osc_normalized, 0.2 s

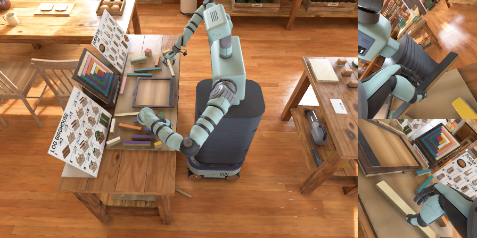R 375 -333 846, 0 1 -100, 96 29 0, 34, tips 12 16 104, 18 62 105, 4 63 105. L 362 273 881, 1 0 -100, 90 44 0, 14, tips 13 -26 104, 19 -53 106, 3 -53 106. Base. Camera 257 1056 2048, 2 -60 -80, -100 -3 -1

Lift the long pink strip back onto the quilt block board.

[-0.011, -0.011, -0.011, 0.000, 0.000, 0.000, 0.15, 0.000, 0.000, 0.000, 0.000, 0.000, 0.000, 0.000, 0.000, 0.000, -0.001, 0.169, -0.001, 0.003, -0.002, 0.408, 1.00, 0.000, 0.000, 0.000, 0.000, 0.000, 0.000, 0.000, 0.000, 0.000, 0.000, 0.000, 0.000]
